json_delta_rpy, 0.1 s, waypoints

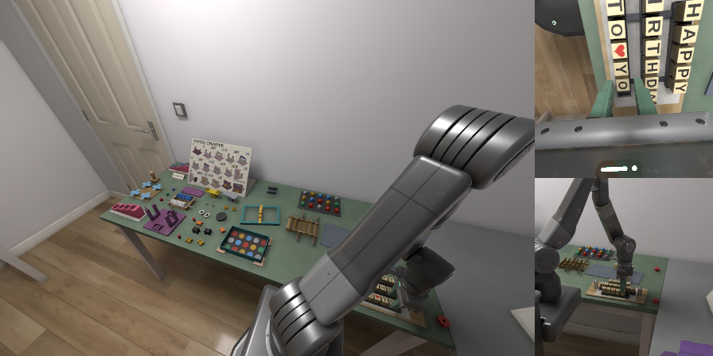R 276 -296 57, 0 0 -100, 100 1 0, 27. Base. Camera -87 27 751, 75 27 -60, 34 -94 0

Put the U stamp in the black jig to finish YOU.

{"arm": {"position": {"x": 15.0, "y": 5.6, "z": 29.5}, "rotation": {"roll": 0.0, "pitch": 0.2, "yaw": 0.6}}, "base": {"forward": 0.7, "left": 0.0, "turn_left": 0.1}}
